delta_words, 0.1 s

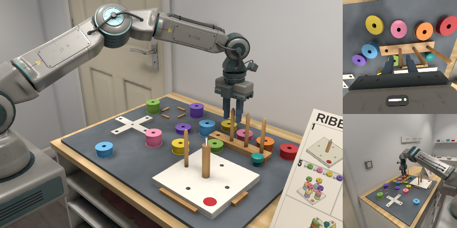R 179 479 975, 0 100 -2, 71 -1 -71, 34. Base. Camera 597, -1 43 90, 100 3 0

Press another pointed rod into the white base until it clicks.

R right 0 B500500500
